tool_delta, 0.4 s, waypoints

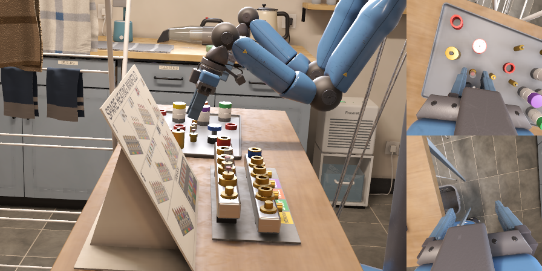R 92 385 2245, -34 94 1, 2 0 100, 94. L -8 393 1653, -34 94 -3, -8 1 100, 34. Base. Camera 1338, 1 27 96, 100 -5 0

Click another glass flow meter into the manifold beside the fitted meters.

L485500538 B500500500
